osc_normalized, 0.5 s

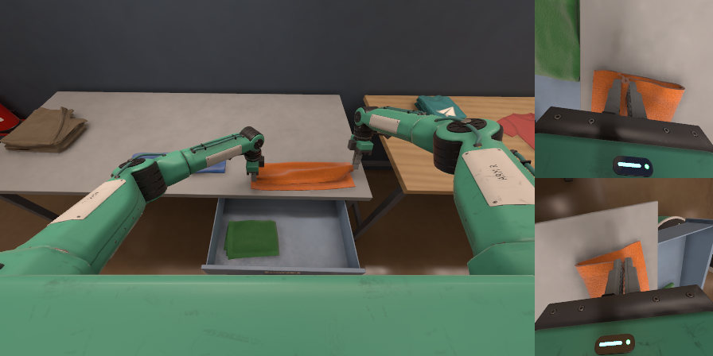R 671 -378 869, -41 0 -91, -91 -1 41, 4. L 641 57 826, -11 1 -99, 99 0 -11, 11. Base. Head 0 54. Camera 130 -1 1540, 58 0 -82, 0 -100 0

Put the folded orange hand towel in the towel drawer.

[-0.029, 0.038, -0.049, -0.010, 0.018, -0.001, 1.00, 0.000, 0.000, 0.000, 0.000, 0.000, 0.000, 0.91, 0.000, 0.000, 0.000, 0.000, 0.000]
